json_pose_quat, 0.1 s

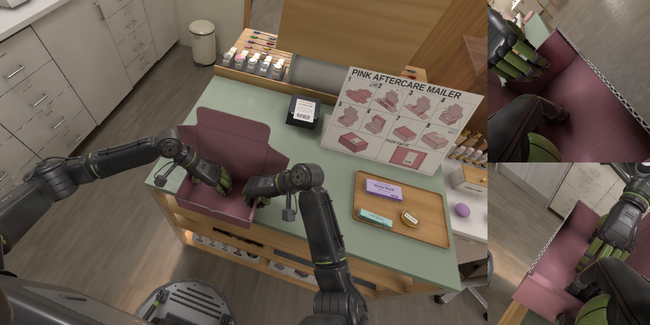R 449 -141 898, -5 0 -100, -1 100 0, 5, tips 15 36 124, 21 55 124, 4 56 123, -12 58 121, -27 57 109. L 468 20 865, 8 0 -100, 0 100 0, 95, tips 15 8 124, 20 -100 126, 4 -105 124, -13 -106 122, -28 -104 102. Base. Camera 146 -167 1580, 54 13 -83, 32 -95 5
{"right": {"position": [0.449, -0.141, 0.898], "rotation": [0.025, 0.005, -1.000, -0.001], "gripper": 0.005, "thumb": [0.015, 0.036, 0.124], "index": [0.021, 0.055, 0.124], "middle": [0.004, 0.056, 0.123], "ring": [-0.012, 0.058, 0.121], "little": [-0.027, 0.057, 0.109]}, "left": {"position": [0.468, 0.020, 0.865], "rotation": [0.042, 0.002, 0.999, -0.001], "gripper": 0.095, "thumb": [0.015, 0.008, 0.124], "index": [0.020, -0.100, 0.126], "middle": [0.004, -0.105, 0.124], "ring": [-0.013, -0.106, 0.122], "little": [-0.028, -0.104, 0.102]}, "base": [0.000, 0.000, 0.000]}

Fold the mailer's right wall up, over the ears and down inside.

{"right": {"position": [0.450, -0.139, 0.885], "rotation": [0.042, 0.006, -0.999, -0.004], "gripper": 0.000, "thumb": [0.016, 0.053, 0.117], "index": [0.020, 0.050, 0.122], "middle": [0.004, 0.054, 0.123], "ring": [-0.012, 0.057, 0.121]}, "left": {"position": [0.468, 0.023, 0.865], "rotation": [0.038, 0.002, 0.999, 0.024], "gripper": 0.096, "thumb": [0.016, 0.017, 0.121], "index": [0.022, -0.110, 0.122], "middle": [0.004, -0.106, 0.125], "ring": [-0.013, -0.107, 0.122], "little": [-0.028, -0.104, 0.103]}}
